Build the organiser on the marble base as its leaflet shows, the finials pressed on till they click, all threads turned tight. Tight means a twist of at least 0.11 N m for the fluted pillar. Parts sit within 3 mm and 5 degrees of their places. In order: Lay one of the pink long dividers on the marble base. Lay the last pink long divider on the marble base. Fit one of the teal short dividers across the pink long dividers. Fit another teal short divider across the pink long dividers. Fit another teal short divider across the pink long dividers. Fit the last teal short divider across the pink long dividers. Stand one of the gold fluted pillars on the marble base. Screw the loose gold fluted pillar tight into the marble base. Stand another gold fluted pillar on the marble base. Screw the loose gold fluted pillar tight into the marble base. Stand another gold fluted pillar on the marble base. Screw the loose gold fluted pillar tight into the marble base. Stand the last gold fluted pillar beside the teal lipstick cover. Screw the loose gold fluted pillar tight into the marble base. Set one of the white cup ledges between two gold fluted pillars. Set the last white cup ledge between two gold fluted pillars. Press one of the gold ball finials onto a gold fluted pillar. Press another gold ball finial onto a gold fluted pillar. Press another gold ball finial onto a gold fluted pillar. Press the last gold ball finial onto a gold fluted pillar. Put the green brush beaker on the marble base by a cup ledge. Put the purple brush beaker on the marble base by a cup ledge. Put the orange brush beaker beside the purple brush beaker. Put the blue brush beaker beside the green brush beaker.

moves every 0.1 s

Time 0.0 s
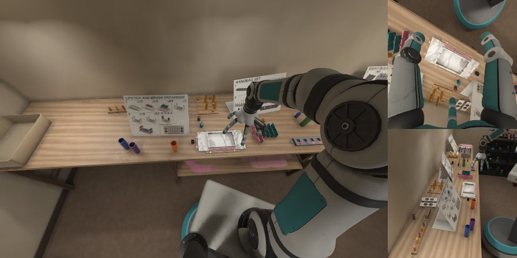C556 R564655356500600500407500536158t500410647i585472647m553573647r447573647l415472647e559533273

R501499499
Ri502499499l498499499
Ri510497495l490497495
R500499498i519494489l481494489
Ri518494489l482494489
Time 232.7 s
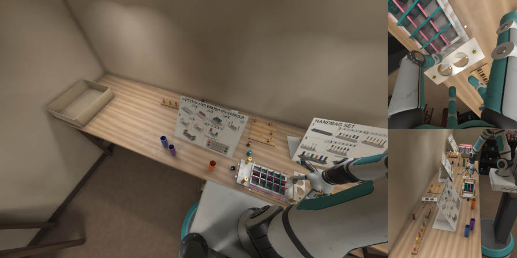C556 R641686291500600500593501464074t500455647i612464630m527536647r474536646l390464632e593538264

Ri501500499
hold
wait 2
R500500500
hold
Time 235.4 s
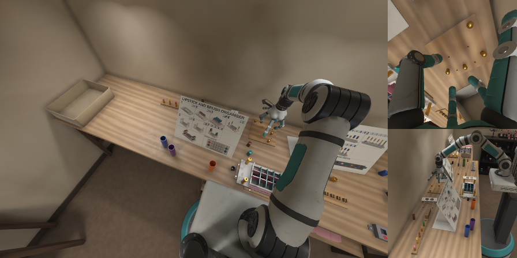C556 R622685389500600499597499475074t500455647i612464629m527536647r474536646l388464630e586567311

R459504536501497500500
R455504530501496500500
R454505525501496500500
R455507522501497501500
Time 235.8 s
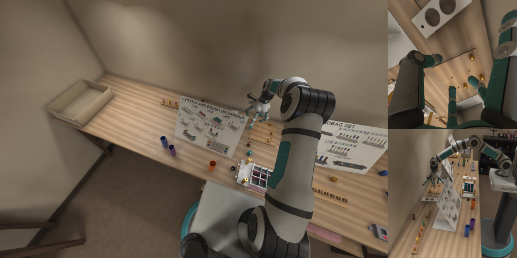C556 R603688403501600499598499480074t500455647i612464629m527536647r474536646l388464630e578574319

R457508521501498501500
R460510520501498500500
R463511518
R470510514
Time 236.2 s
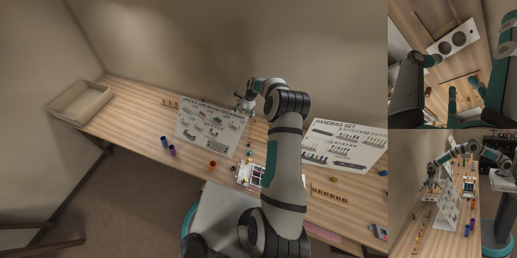C556 R585692412501600500598499483074t500455647i612464629m527536647r474536646l388464630e570581324

R478508510500499501500
R489503505
R497500501
R500499498501500500500
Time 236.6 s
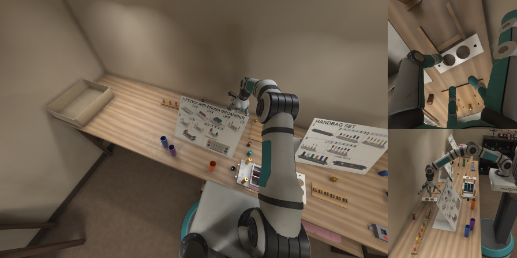C556 R579695415500600499599500483074t500455647i613464629m527536647r474536646l388464630e567584326

hold
R500499499
hold
hold
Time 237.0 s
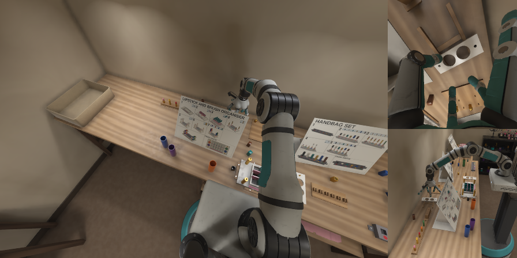C556 R579695415500600500599500483074t500455647i612464629m527536647r474536646l388464630e567584326

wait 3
R501498498
hold
R501498498
hold
hold
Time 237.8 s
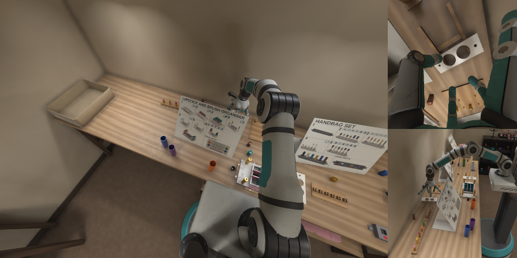C556 R579695415500600500599500483074t500455647i612464629m527536647r474536646l388464630e567584326

R501513503
R502527506
R501535505
R501533503
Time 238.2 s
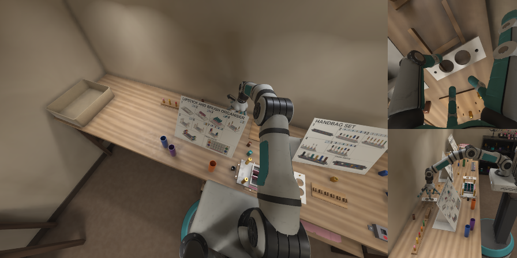C556 R579704417500600500599500483074t500455647i613464629m527536647r474536646l388464630e568592328

R500528500
R500520498
R500510498
hold
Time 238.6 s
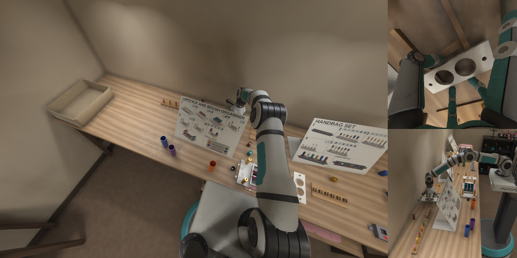C556 R579714417500600500599500483074t500455647i613464629m527536647r474536646l388464630e568599330

hold
hold
R501499499t500504500m497497500r502498500
Rt500505500m496496500r503496500
Rt500505500m496496500
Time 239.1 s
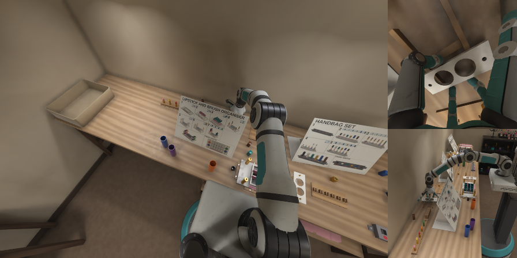C556 R579714418500600500599500483068t500458647i613464629m525534647r475535646l388464630e568599330

Rt500505500m497495500r503496500
Rt500505500m497495500r503496500
Rt500500499m500499500
Rt500499499r503496500
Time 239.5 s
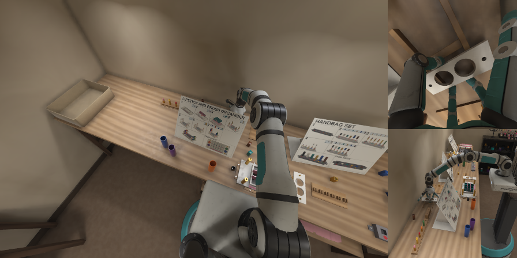C556 R579714418500600500599500483061t500461647i613464629m523532648r478530646l388464630e568599330

hold
Rr503496500
Rt500499500m499498499r499500500
Rt500504499i499500501m497495498r501498499l501500501
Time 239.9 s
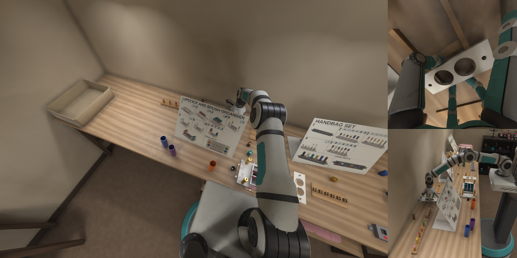C556 R579714418500600500599500483060t500458646i613464629m523531647r480528647l388464630e568599330

Rt500509497i494502505m494493497r503495497l506502505
Rt500512497m494492497r505493497
Ri494502505r505493497l506502505
R500492499i494502505m496492498l506502505
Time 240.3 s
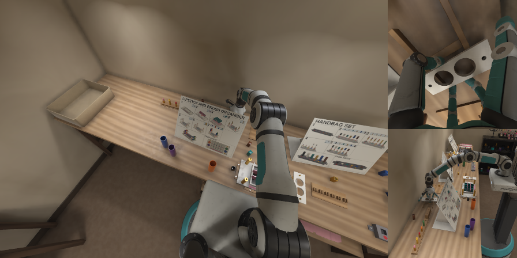C556 R579714418500600500599500483056t500461646i606466635m521530646r481527646l394466635e568599330

R500480499i494502505l506502505
R503468496i494502504l506502504
R507459491i494502504m496492497l506502504
R513453485i493502504r503493498l506502504
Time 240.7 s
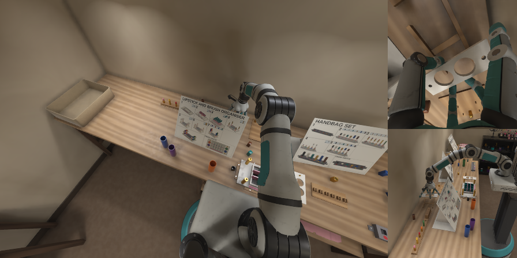C556 R581700415500600500599500484056t500461646i599468640m521529646r481527646l401468640e568589327

R521452480i493502504l506502504
R532461476499502501500
R545475473499503501500i495502502l502501501
R554488470499504500500
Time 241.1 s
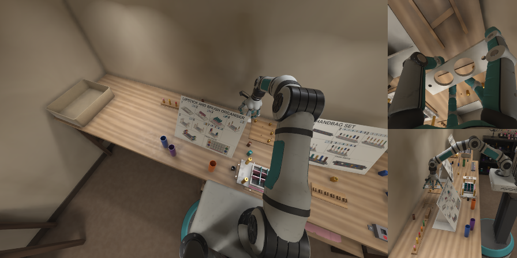C556 R597686405499600500598501480056t500461646i593470643m521529646r481527646l406470643e574574320

R558494469500504500500i495501502m497492497l501500500
R553496463500504500500
R544497452500505500500i496501502r503492498l502501501
R526497443500505499500l503501501
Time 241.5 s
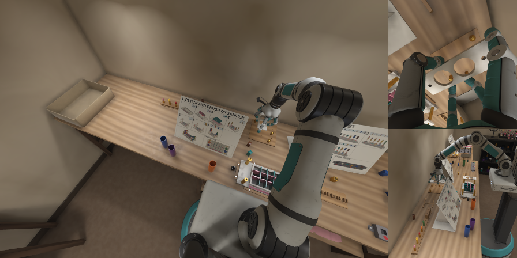C556 R617685388499600501596501474056t500460646i593470643m521529646r480527646l408470644e584566311

R507496438500504499500
R490496437499503500500
R479497437499503500500
R473498439499503500500
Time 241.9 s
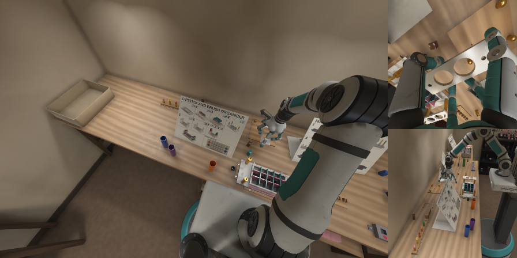C556 R612684361500600501595500469056t500460646i593470643m520529646r480526646l410471645e582551297

R471498439499503500500t500511496m498492498l501500500
R472498441499503500500
R473498443499503500500
R477498452500503501500
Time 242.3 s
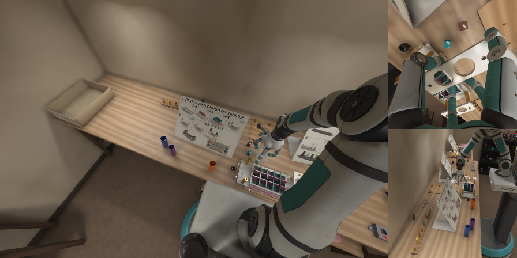C556 R602683339500600500594500465056t500461646i593470643m521529646r480527646l411471645e575540283

R484498465
R491499480499501500500
R497499491
hold
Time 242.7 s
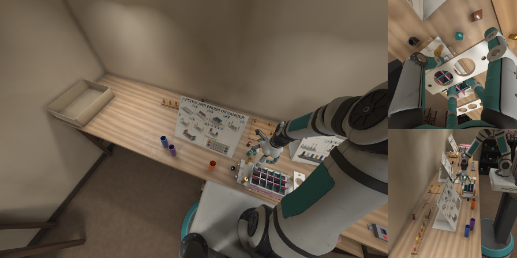C556 R597683329500600500593500463056t500461646i593470643m521529646r480527646l411471645e572536278

Rm499491498r504492497
hold
B498497500
B492489500
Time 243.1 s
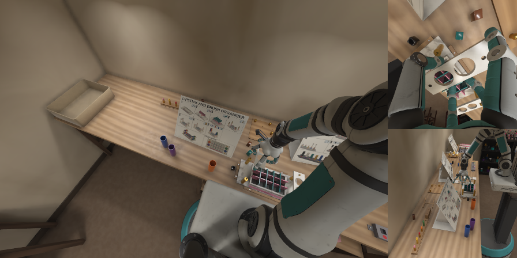C556 R598683329500600500593500463056t500461646i593470643m521529647r481527646l411471645e573536277

B485478500
B478468500
B473461500
B472459500
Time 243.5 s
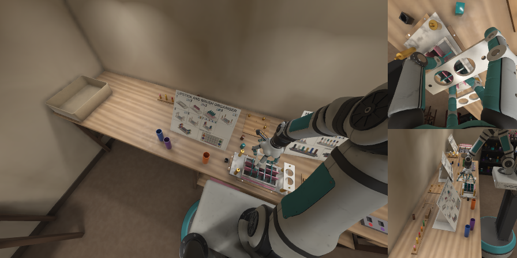C556 R598683329500600500593500463056t500461646i593470643m521529647r481527646l411471645e571536279

B473461500
B477466500
B483475500
B490486500
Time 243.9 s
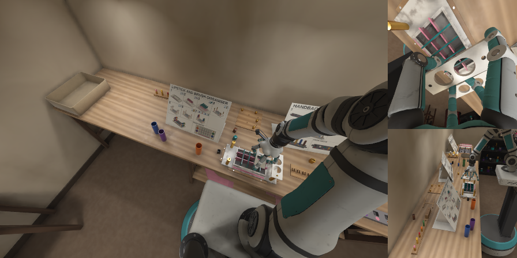C556 R597683330500600500593500463056t500461646i593470643m521529647r481527646l411471645e571536280

hold
hold
hold
hold
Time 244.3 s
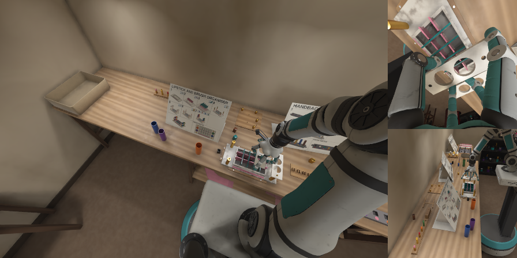C556 R597683329500600500593500463056t500461646i593470643m521529647r481527646l411471645e573536277

Rm498491497r502492497
hold
R500499499
hold
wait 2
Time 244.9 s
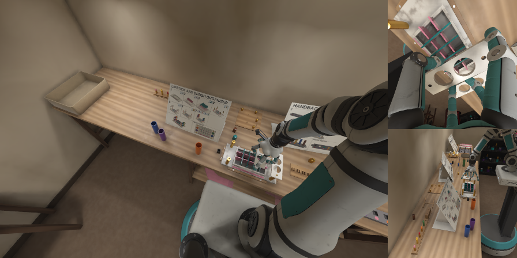C556 R597683329500600500593500463056t500460646i593470643m521529646r481527646l411471645e573536278

R490498502
R478497507500499500500
R462495513500498500500
R450494517501497500500
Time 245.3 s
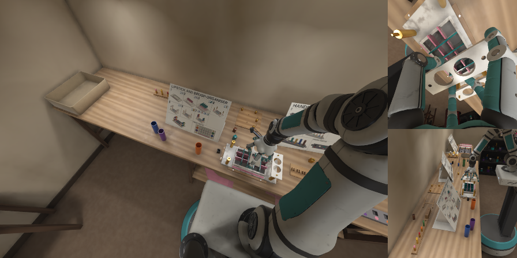C556 R588682333500600500593500465056t500460646i593470643m521529646r480527646l411471645e568536278

R443495519501497500500
R444498519501497500500
R454505516
R466512511501499501500
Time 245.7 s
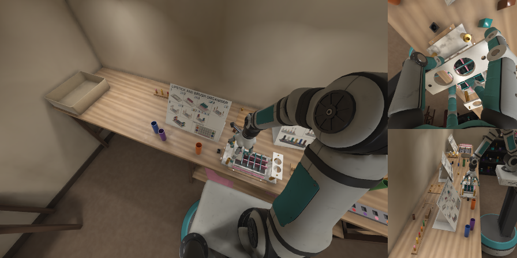C556 R565682341502600500595499468056t500460646i593470643m521529646r480526646l411471645e560536282

R482515505
R494515501500499501500
R500509500
hold
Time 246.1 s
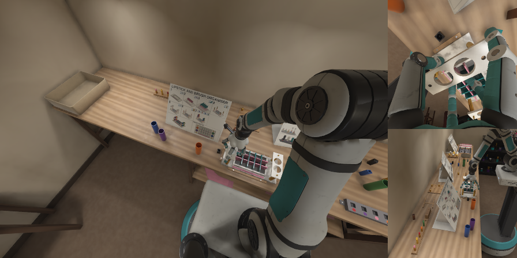C556 R560688342501600500595499469056t500460646i593470643m521529646r480526646l411471645e558539287

R501499498501500501500
hold
hold
hold
hold
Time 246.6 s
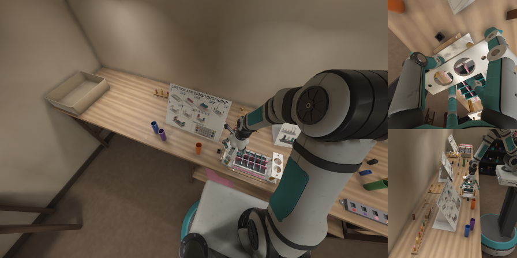C556 R560688342500600501595500469056t500460646i593470643m521529646r480526646l411471645e558539287

R500499500
hold
Rm499491497r502492497
hold
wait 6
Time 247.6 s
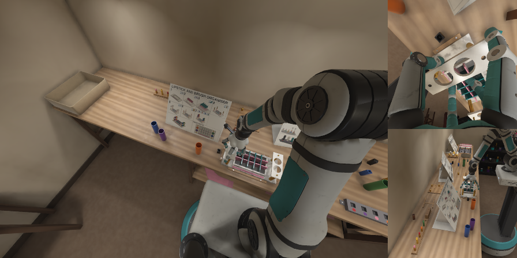C556 R560688343500600501595500469056t500460646i593470643m521529646r480526646l411471645e558539287

R501504498
R502509498
R502509499
R501506499
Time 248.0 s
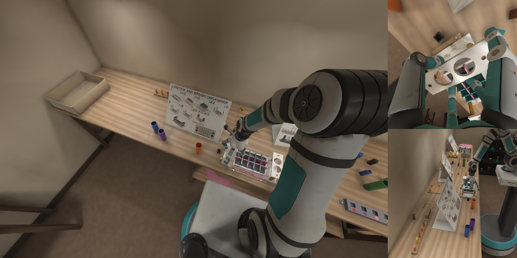C556 R561691343500600501595500469056t500460646i593470643m521529646r480526646l411471645e559541290

R500505498
R500505498
hold
R501500499m500491498
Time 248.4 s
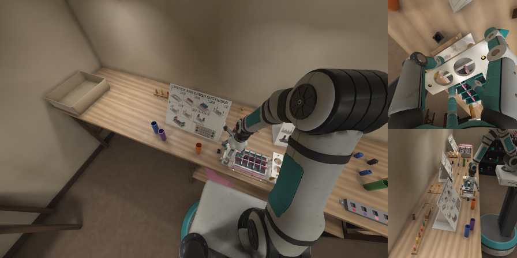C556 R561693342500600501595500469056t500460646i593470643m521529646r480526646l411471645e559542292

hold
hold
R500502499
R500505499
R501507499
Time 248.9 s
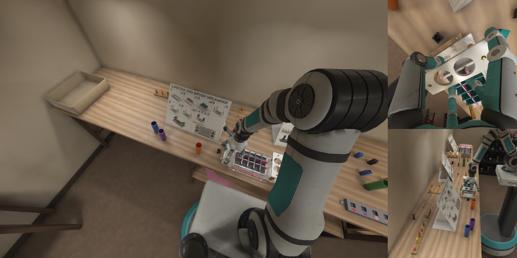C556 R561695343500600501595500469056t500460646i593470643m522529646r480526646l411471645e559543293

R501506499
R500503498
hold
hold
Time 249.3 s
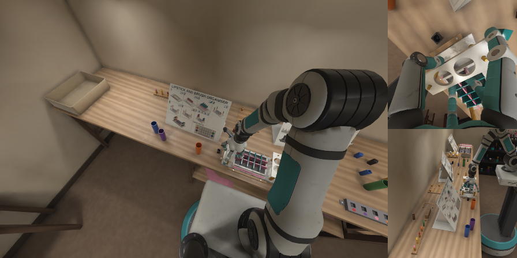C556 R561696343500600501595500469056t500460646i593470643m522529646r480526646l411471645e559544294

R501500499
Rt500509497i497501502m499493498r501494498
Rt500503499i499500501m500498499r500498499
Rt500499500i499500500m500501500r500501500
R500499499i499500500m501501500
Rr499501500
Rt500499500m501501500
Rt500497500i502500499m503503500r497503500l497499499
Rt500494500i506499497m506506500r494507500l490497495
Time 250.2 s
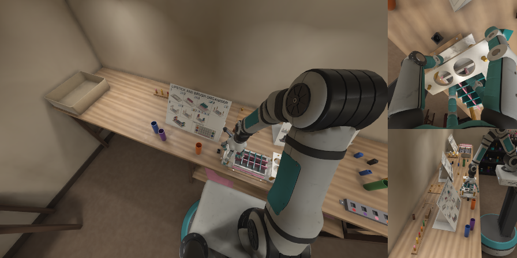C556 R560696343500600501595500469062t500457646i594469642m523531646r479529646l411471645e559544294

R501498498t500496500i514496491m504505500r495507500l487496493
R501491498i514495490l487496492
R501482499t500501500i511496491r498503500l488496491
R500475499t500502500i507498495l490497492
